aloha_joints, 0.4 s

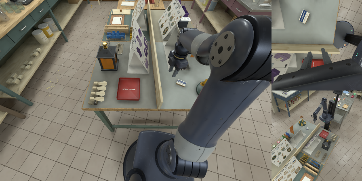R joints -6 27 86 0 67 66, 494 48 1091, 0 0 -100, -87 -50 0, 34. Torso joints 578. Base. Camera 9 168 1590, 53 11 -84, 21 -98 0
[-0.108, 0.466, 1.499, 0.005, 1.176, 1.154, 0.31, 0.578, 0.000, 0.000, 0.000]

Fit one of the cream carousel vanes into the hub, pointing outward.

[-0.359, 0.502, 1.519, 0.014, 1.118, 1.484, 0.31, 0.578, 0.000, 0.000, 0.000]
